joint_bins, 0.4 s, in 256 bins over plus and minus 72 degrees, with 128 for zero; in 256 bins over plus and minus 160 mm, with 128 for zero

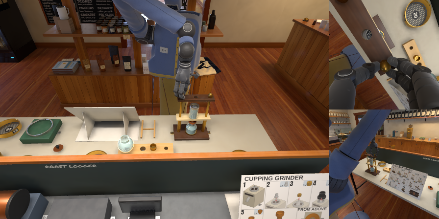R joints 134 3 -114 106 -56 35 -146, 617 173 1142, 0 0 -100, 95 -32 0, 13, tips 0 -19 176, 15 17 178, -15 16 177. Torso joints 672. Base. Camera 1481 268 1763, -74 -17 -65, -23 97 1

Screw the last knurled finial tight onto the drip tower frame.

121 130 136 127 117 124 199 0 128 128 128 128 128 128 128 128 128 128 128 128 128
